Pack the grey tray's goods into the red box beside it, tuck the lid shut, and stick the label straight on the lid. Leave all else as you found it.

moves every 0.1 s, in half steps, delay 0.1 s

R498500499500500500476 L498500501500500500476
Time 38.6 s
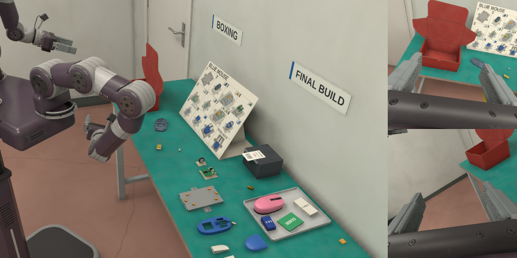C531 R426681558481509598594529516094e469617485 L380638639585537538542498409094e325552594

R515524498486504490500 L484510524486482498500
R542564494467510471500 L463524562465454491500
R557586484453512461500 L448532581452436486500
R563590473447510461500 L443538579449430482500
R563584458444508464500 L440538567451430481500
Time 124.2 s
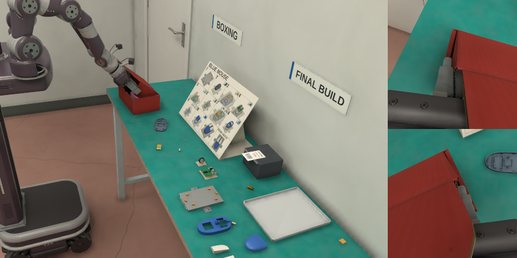C531 R447693657564574519525503403020e383592620 L429694696559573536555497416007e353598675

R472456467489474515500
R492470456488472517500
R509482450490470518500
R516486446490470518500
R519486445488472517500
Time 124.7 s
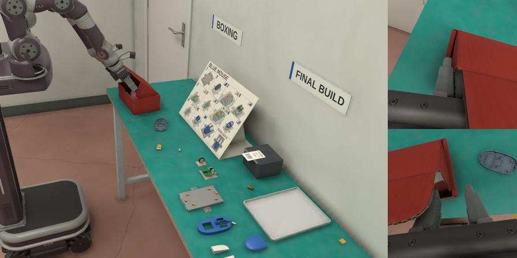C531 R444684645547585526549500413040e381581609 L429694696558573536555498416007e353597675

R517484451488472513532
R515482463489470507500
R516476476493470504500
R514474488494470498500
R513472500496470493500
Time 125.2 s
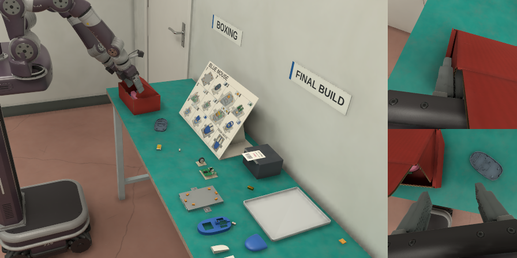C531 R449679635532590529572497431072e385578602 L429694696558573536555498416007e353597675

R512470508497470489500
R511468514498470487500e495492496
R511466520500470485500e495490496
R512466522501470484500e494492498
R510466524501470484500e494494498
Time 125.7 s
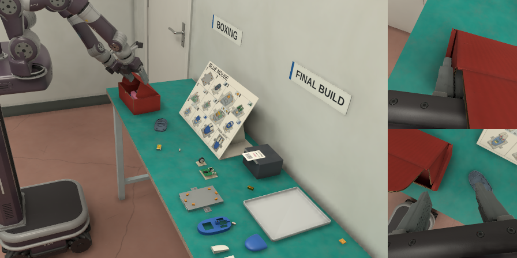C531 R453670638533587537588486455072e383576600 L429694696558573536555498416007e353597675

R508466523501468484500e494494498
R507468525501468482500e496496499
R506468529501470482500e498496499
R503468532501470484500e498496501
R500468534501468484500e498496501
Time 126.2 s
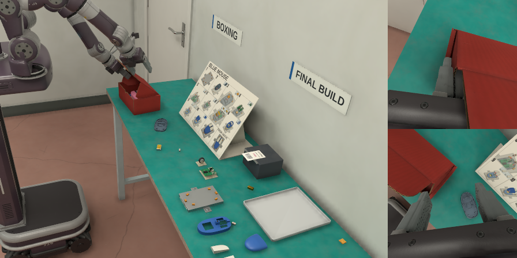C531 R455661645535581547594470482072e381574599 L429694696558573536555498416007e353597675

R497470539503468484500e499496504
R492474546503470484500e500494508
R484478554501470484500
R476482564501470484500
R466486579501470484500
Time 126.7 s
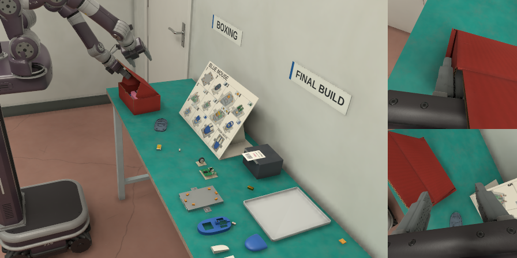C531 R453654657532576557589455510072e381573601 L429694696558573536555498416007e353597675

R458490592501470484500
R453492594501470484500
R454494589502472486500 L498506501497498503511
R471494554502482492500 L498504501
R488498517 L494496498500500500500
